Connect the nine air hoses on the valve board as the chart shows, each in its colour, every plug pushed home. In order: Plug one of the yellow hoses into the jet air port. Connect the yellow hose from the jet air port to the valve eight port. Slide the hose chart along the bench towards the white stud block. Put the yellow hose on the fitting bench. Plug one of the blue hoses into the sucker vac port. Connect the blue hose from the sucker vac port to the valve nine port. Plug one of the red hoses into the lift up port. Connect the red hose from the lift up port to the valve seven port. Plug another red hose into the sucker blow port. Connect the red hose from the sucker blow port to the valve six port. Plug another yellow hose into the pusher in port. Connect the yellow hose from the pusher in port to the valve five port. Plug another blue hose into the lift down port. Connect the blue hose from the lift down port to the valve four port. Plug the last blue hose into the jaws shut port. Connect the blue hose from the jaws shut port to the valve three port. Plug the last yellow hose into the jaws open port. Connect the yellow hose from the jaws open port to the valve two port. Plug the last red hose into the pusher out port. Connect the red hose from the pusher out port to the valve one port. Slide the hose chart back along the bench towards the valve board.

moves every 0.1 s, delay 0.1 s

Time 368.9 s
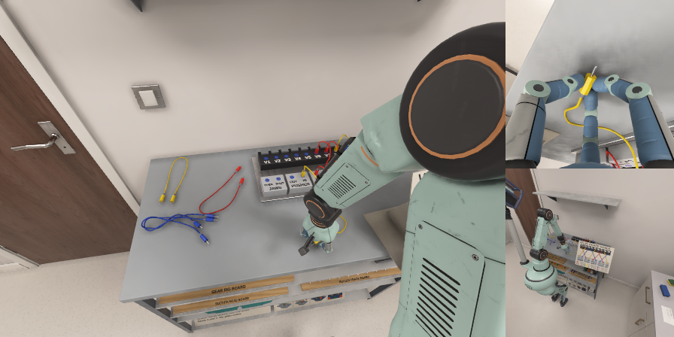C547 R552661323517598507465499594011t500484646i507507643m489509645e546520284

Rt500516492i496490496m510488493
Rm509488493
R500499501
R500494501i497489496m508487493
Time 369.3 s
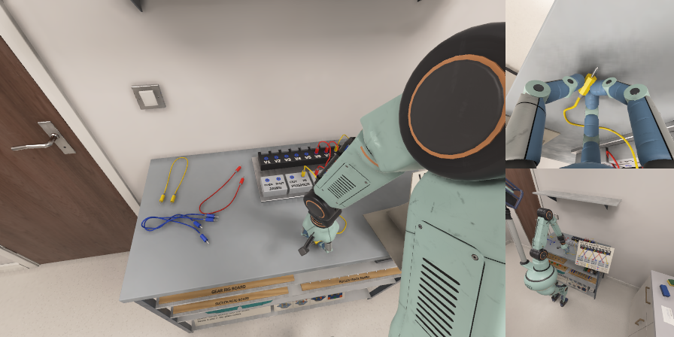C547 R552661323517598507465499594007t500484646i504507642m493508643e546520284

R500485501t500515492i500491498m504488495
R498469503501503501500t500513494i503493500m501490497
R494457507501506502500
R486459519501506503500t500516492i503492499m502490497
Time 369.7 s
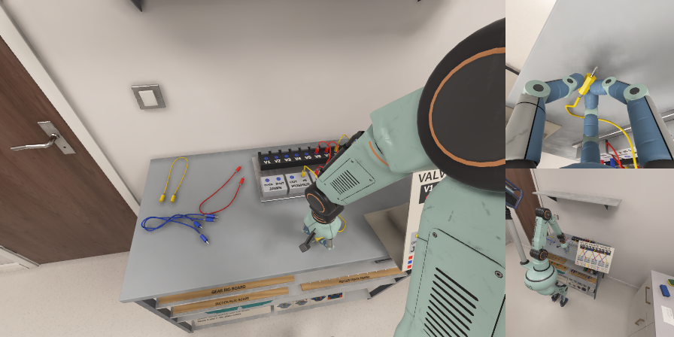C547 R551654324516598507466499594007t500484647i505506642m492507644e547516278

R479470531501506503500t500519490i501490498m504488496
R474482540501506504500t500521488i499489496m505487494
R471490543501506505500t500518490i501490498m503488495
R471495543501505505500i500489497m504487494
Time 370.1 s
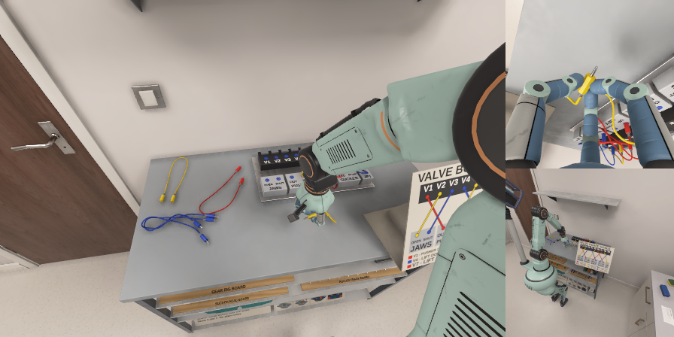C547 R543641336513599508476495597007t500483647i506505642m492506644e546514273

R471497543502504506500t500519490i499488497m505486494
R472502543502504506500i500488497m504486494
R474509543501504507500t500519489
R479523538501504508500
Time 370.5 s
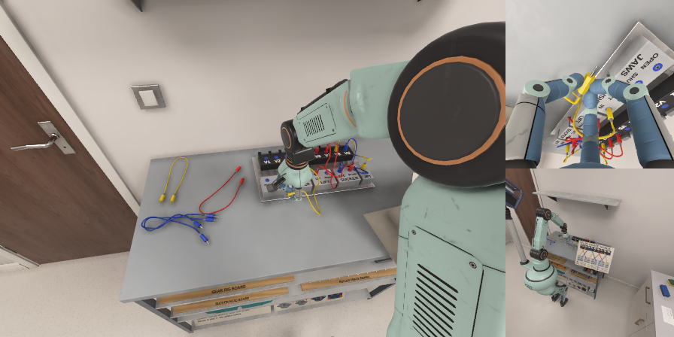C547 R531640355505599509483492598007t500483647i505505643m492506644e543521285

R487532530502503508500t500518491i490492492m512491491
R494523516502502505500
R499509505
Rt500515493i494493495m509492493
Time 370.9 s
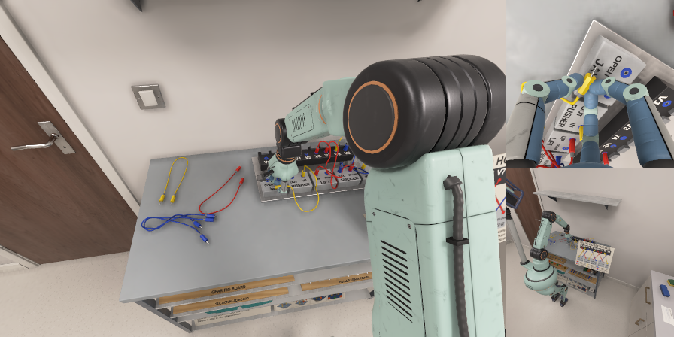C547 R524650367496600509489490599006t500483647i504506642m493507643e540530297

Rt500512494i497495497m506494495
R500501500
R500502500500499500500t500509496i500497499m503496498
R501503500499497501500t500502498i507500502m496499501
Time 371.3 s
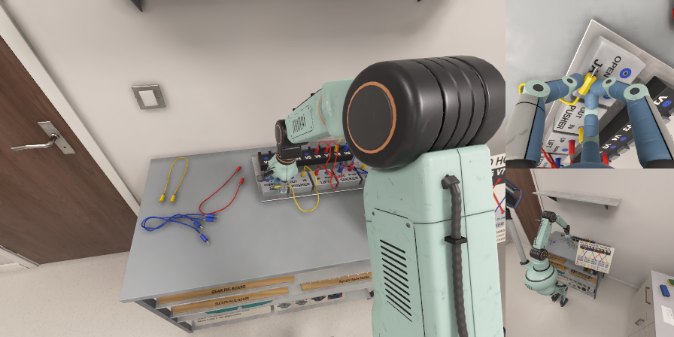C547 R524650368496599510489490599007t500484647i505506642m492507643e540530297

Rt500498500i511503504m492502503
R500501500501499502500t500497500i512503504m491502503
R500500499507498508500i511502504m491502503
R502500497512497516500i508501503
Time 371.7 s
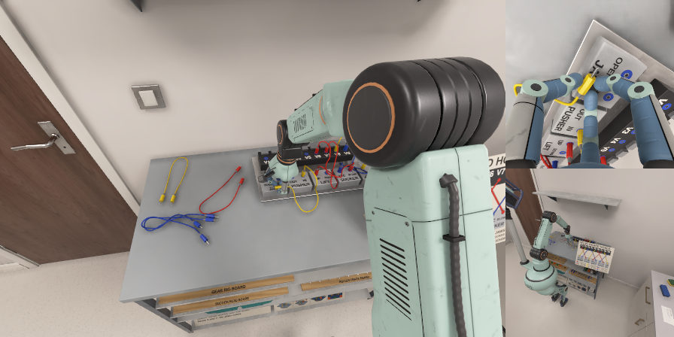C547 R524651368494599510487490599017t500481647i513509645m487509645e541531297

R504500496513496519500i502500501m494502502
R505501498512495518500i498500500
R504502499512495517500t500501500
R504502498512493519500i498500499
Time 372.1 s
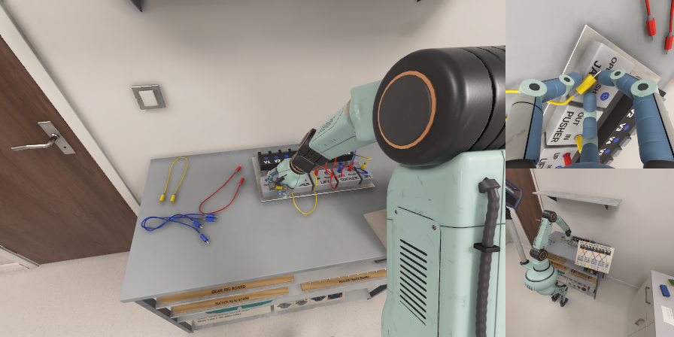C547 R524650367469592525486469594024t500480647i519510647m484510646e547527294

R504503498513491521500
R504503499515488523500m496500502
R504504499516486523500
R504504499516485523500
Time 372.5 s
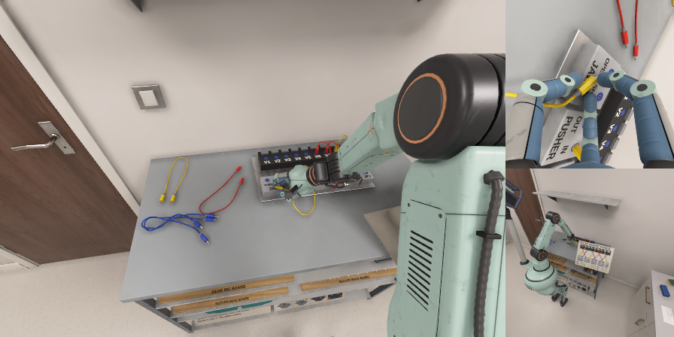C547 R525650366441573536487448584023t500481647i517510647m483511647e556530299

R504504498515484523500m497498501
R503505498515482522500
R503506497515481520500m499498500
R502505497511485515500m500498500
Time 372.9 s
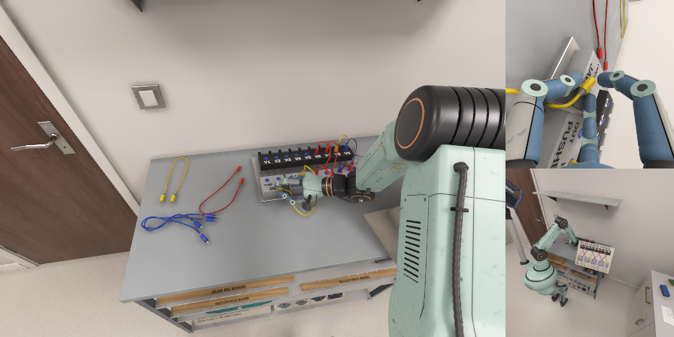C547 R526651365415541532489427567024t500481647i517510647m481511648e567546310

R501503498
R499501499501498502500m501497500
R499501499500499501500m501497499
Rm501497499
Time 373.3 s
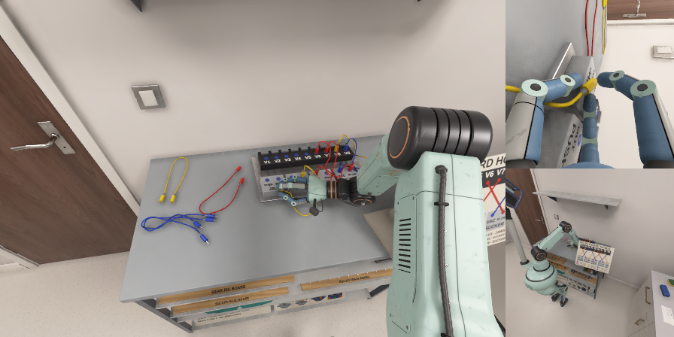C547 R526651365407527523491419558024t500481647i517510647m481510648e571555316

Rm501497499
R500500500t500501500i499499500m502496499
Rt500505500i496498500m506496499
hold
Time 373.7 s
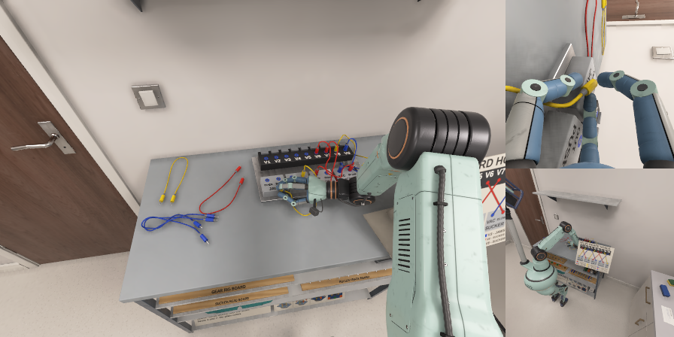C547 R526652365406527523491419558022t500481647i517510646m483510647e572556316

Rt500505500i496498500m505497500
Rt500505500i496497500m505497500
Rt500500499i496497500m500499500
Rt500499499i496497500
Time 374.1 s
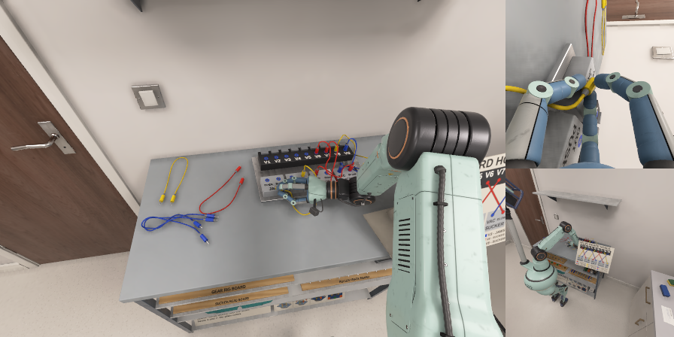C547 R526652365406527523491419558012t500486647i512507647m488508647e572556316

Rt500503499i498499499m503497498
Rt500508497i494497496m509494495
Rt500511496i491495494m513492494
hold
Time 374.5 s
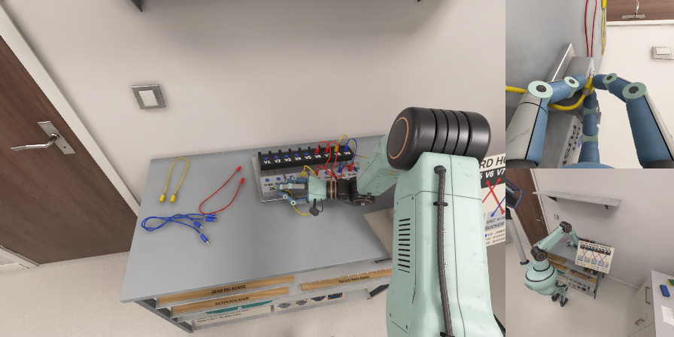C547 R526652365406527523491419558010t500487647i511506647m488507647e572556316

hold
R500497500500499499500
R500479499499491496500i491495495m512493493
R502459497497483492500
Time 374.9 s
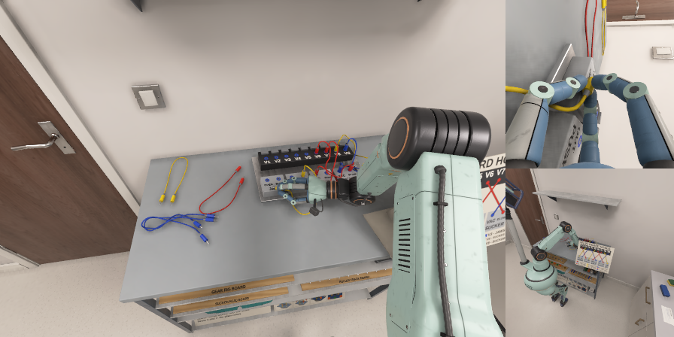C547 R526651364406527522491419558008t500488647i510505646m489507647e571555316

R508451497496477487500t500510495i489495494m513492492
R516455499496475482500t500511495i488494493m514491492
R529470505497476479500t500512494i487493492m515490490
R541483511498477476500
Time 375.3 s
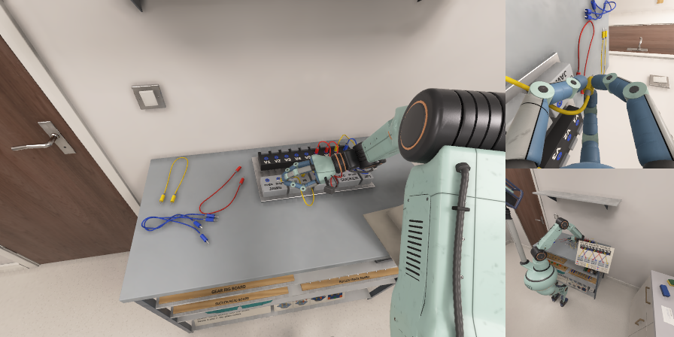C547 R530634363410544493460427555008t500488646i510505646m490507647e568544309

R545491516500480474500m515490491
R543493521503483473500
R536495528505486471500
R528497535507488470500
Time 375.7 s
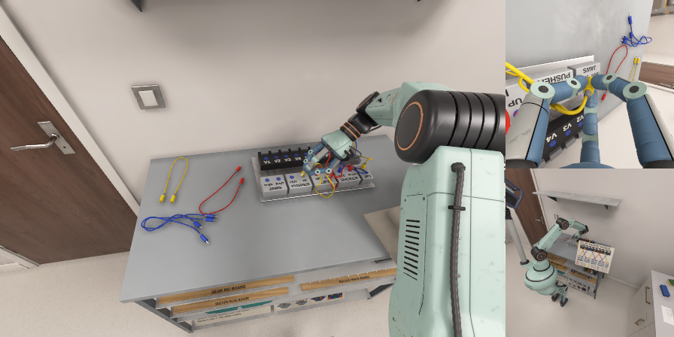C547 R549629368438573470422449537008t500488646i510505646m490507647e568546311

R514500541509490470500
R503502545512492471500
R496504546515494471500
R493505546517496471500
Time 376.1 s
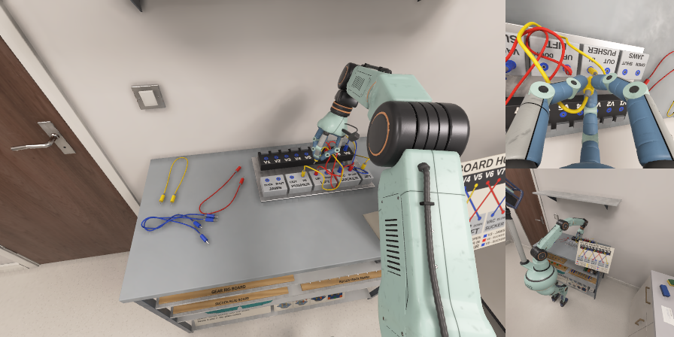C547 R558629385479594474403484519008t500488646i510505646m490507647e560553316

R492509544519498473500
R493516541520499476500
R494528532515499483500
R496537522509499490500
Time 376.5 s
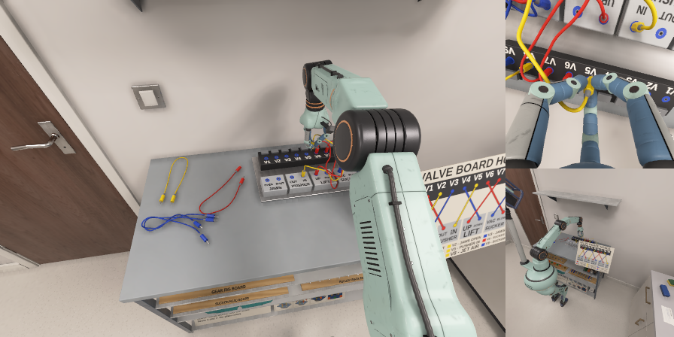C547 R557633405518598499403518516008t500488646i510505646m490507647e549558319

R498527512
hold
Rt500510495i489495494m513491492
R500500499501500500500t500508496i491496495m510493493
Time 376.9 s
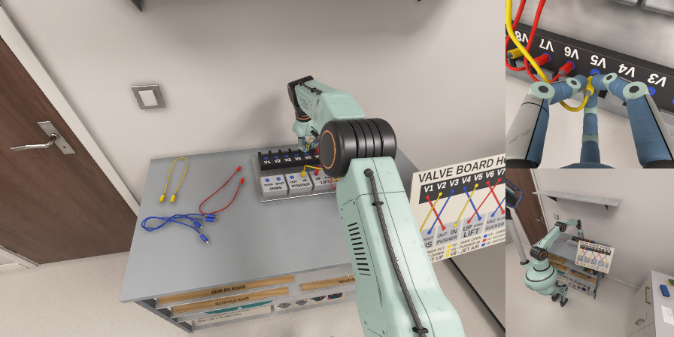C547 R556643411526596506405525517008t500488646i510505646m490507647e545564322

hold
hold
R501502500500500503500m511493494
R502502500501500507500
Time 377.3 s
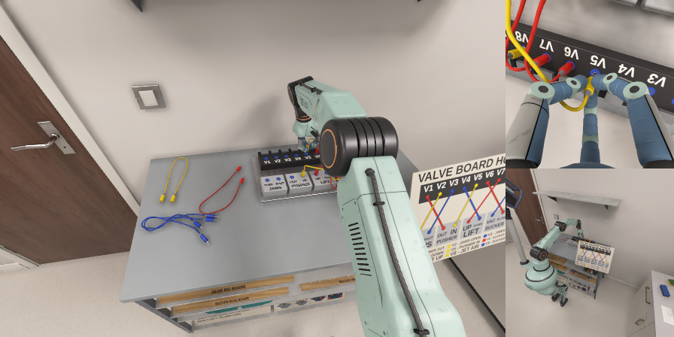C547 R556643411526596507405525517008t500488646i510505646m490507647e545563321

R503502500501500508500
R503502501501500508500
R502503501501500505500
R500503500
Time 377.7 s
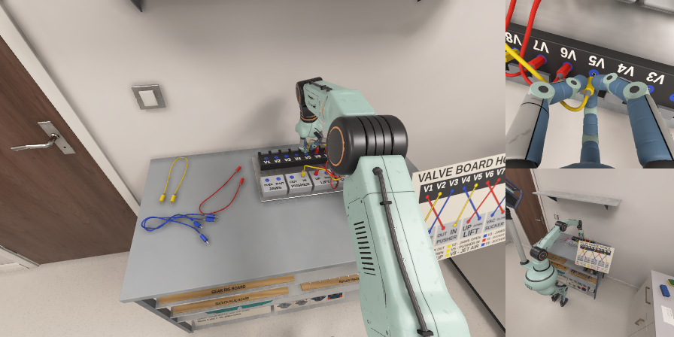C547 R556645411516598508403515517008t500488646i510505646m490507647e549562321

R499503500
R500503500
R500504500
R500504500
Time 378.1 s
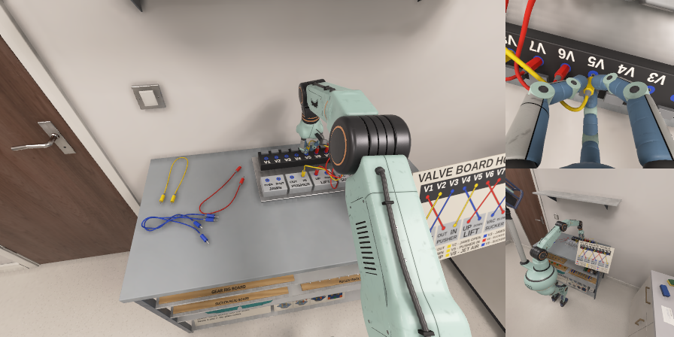C547 R556646411515599509402513517008t500488646i510505646m490507647e549562321

hold
Rt500509496i490495495m512492493
Rt500510495i488494494m514491492
Rt500511495i487493493m515490491
Rt500513493i484492490m518488488
Rt500520488i476487483m526484481
R500503500t500523486i474486479m528482477
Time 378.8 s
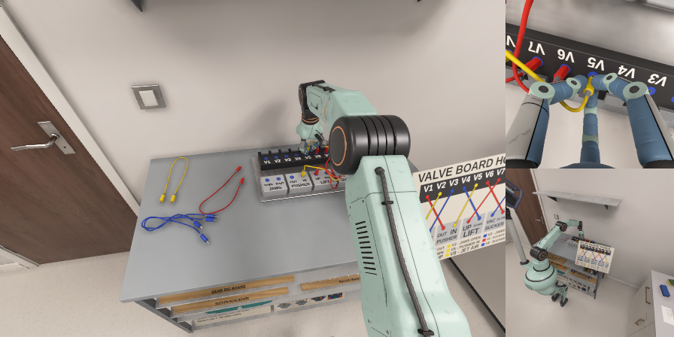C547 R556646411515599509402513517007t500489646i510505646m490507647e549562321

R500505500i474486480
R500508500m528482477
R500510500i474486480
R500512500
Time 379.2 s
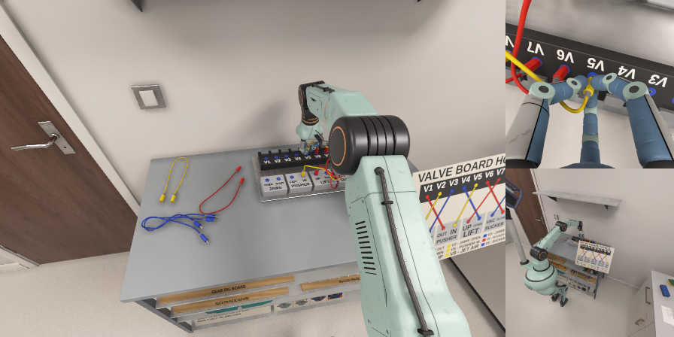C547 R556647411515598509402513518006t500489646i510504645m490507646e549562322

R500513500
R500514500
R500514500
R501509500
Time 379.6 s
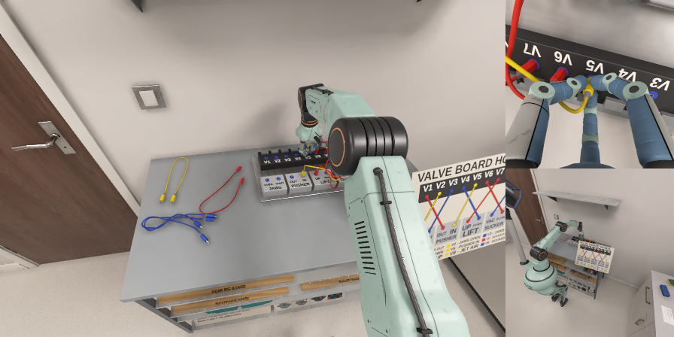C547 R556650411515598510402513518006t500489646i510504645m490507646e549563322

R501505500
R501502500
R501501500
hold
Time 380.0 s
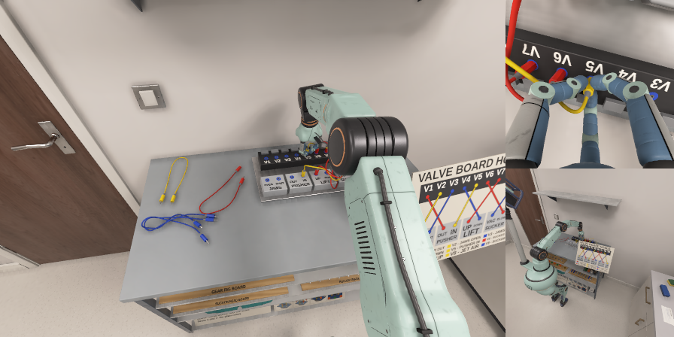C547 R556649411515598509402513517006t500489646i510504645m491507646e549563322

hold
R500501500t500519488i477489483m524485481
Rt500503495i493497494m508494492
R500500500t500485500i512508501m488505499
R501499500t500479501i519512502m481509501
R501494500t500477502i521514503m479511502
R500489500t500482501i513509502m486508502
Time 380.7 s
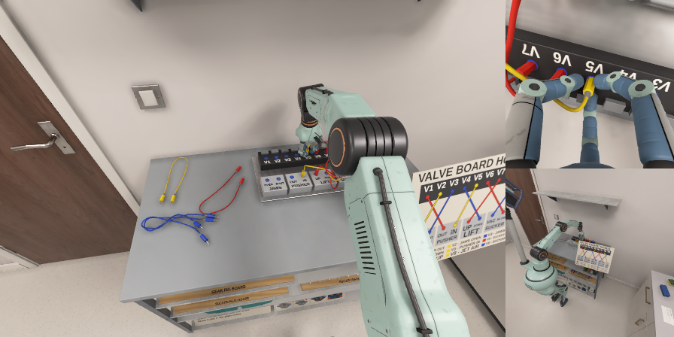C547 R556649411515599509402513517024t500478646i517509645m483510645e549563321

R500482500t500488500i505503500m495503500
R500475499
R500470498500505501500t500498500i499499500
R500469497500511502500t500501500m501500500
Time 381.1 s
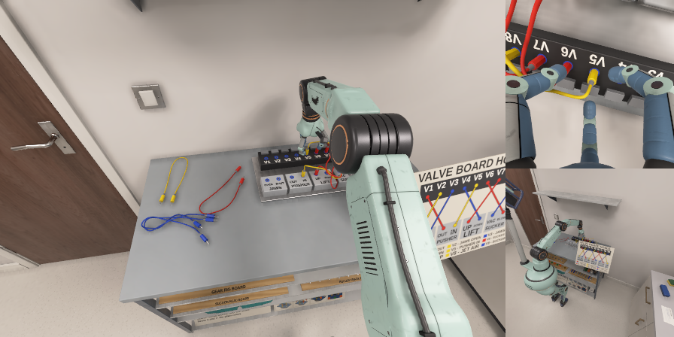C547 R556642411515599509402513518056t500460646i529517647m470517647e549560320

R500476497501520504500t500506500
R500485498501527505500t500507500
R501490499501530505500t500506500
R501490499501530505500
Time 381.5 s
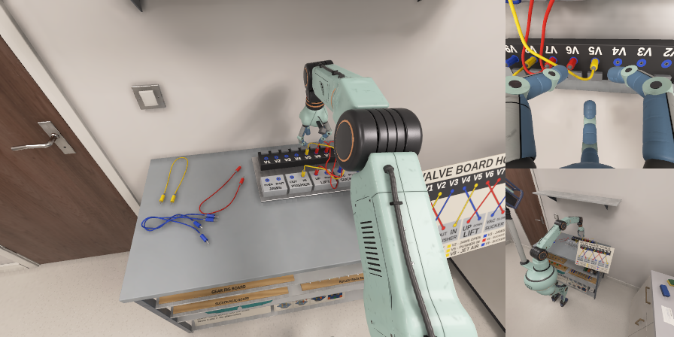C547 R556631410512599507411508544052t500464647i529516647m471517647e550558319

R501490499500531506500
R500489498500531506500
R500490499500530505500
R500489499499530505500
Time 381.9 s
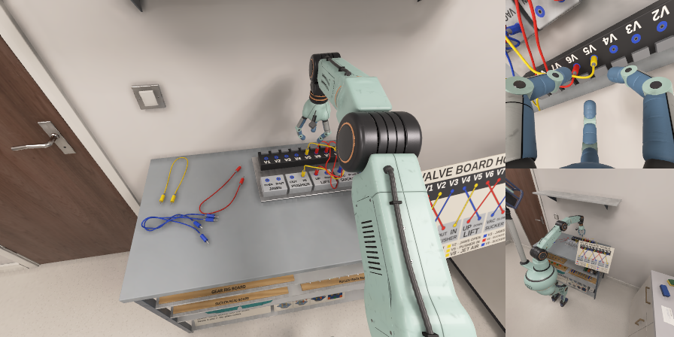C547 R556627409506600503439501580050t500467647i529516647m471517647e552559320

R501489499498531505500
R501490499498529504500
R500494499499518503500
hold
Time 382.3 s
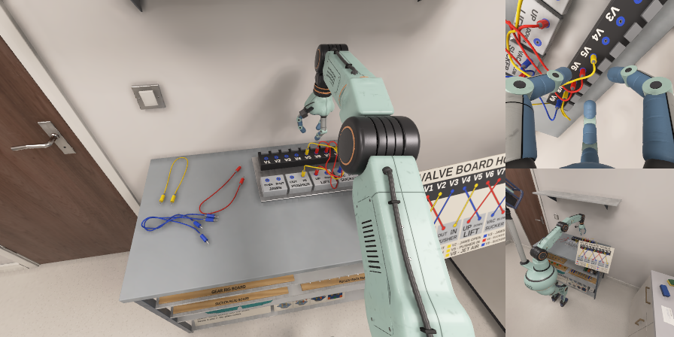C547 R556622408501600500480500598050t500467647i529516647m471517647e554563321

hold
hold
R482503488500488499500t500511500i490495500m510494500
R465506475500476499500t500504499i494497498m505497498
